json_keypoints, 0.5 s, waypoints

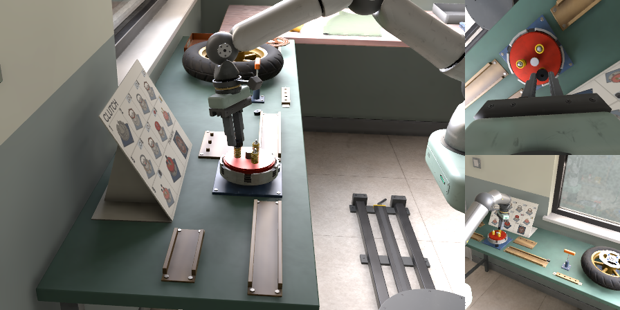R 651 100 111, -16 11 -98, 53 85 0, 24. Base. Camera 586 1380 700, 5 -90 -44, -100 -6 2
{"arm": {"points": [670.7, 86.7, 228.7, 639.3, 80.9, 111.0, 662.9, 118.5, 111.2]}, "base": [0.0, 0.0, 0.000]}

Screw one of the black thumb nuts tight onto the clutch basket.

{"arm": {"points": [643.9, 72.8, 227.6, 627.1, 97.4, 109.9, 665.0, 94.7, 110.0]}, "base": [0.0, 0.2, 0.000]}
